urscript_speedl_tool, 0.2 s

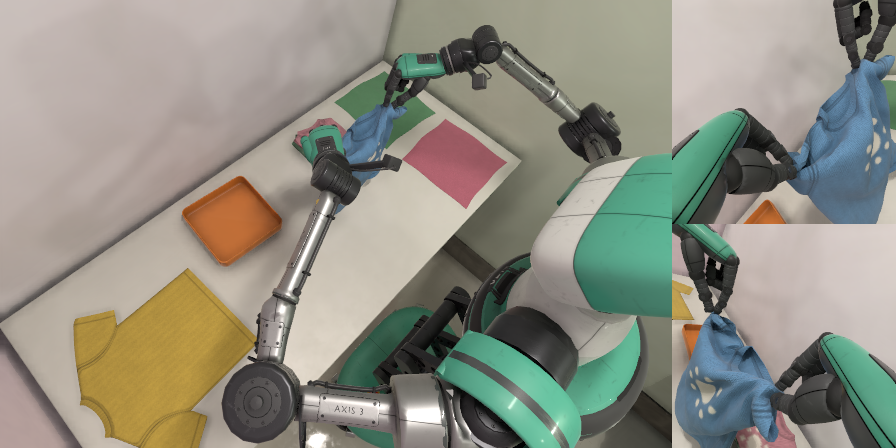R 188 648 655, -33 94 -11, -94 -33 7, 0, tips 15 39 125, 16 55 126, 6 45 63, -10 43 56, -22 42 51. L 56 671 514, 9 94 34, 25 31 -92, 0, tips 15 -44 125, 16 -57 126, 7 -45 63, -10 -43 56, -22 -42 51. Base. Camera 992, 9 88 46, 100 -10 0

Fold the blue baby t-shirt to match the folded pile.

speedl(in_tool([-0.062, 0.055, 0.047, -0.04, 0.00, 0.01]), a=5) # right
rq_move(255) # right
set_thumb([0.000, 0.000, 0.000]) # right
set_index([0.000, 0.000, 0.000]) # right
set_middle([0.000, 0.000, 0.000]) # right
set_ring([0.000, 0.000, 0.000]) # right
set_little([0.000, 0.000, 0.000]) # right
speedl(in_tool([-0.057, -0.071, 0.001, 0.07, -0.01, -0.01]), a=5) # left
rq_move(255) # left
set_thumb([0.000, 0.000, 0.000]) # left
set_index([0.000, 0.000, 0.000]) # left
set_middle([0.000, 0.000, 0.000]) # left
set_ring([0.000, 0.000, 0.000]) # left
set_little([0.000, 0.000, 0.000]) # left
set_base([0.000, 0.000, 0.00])
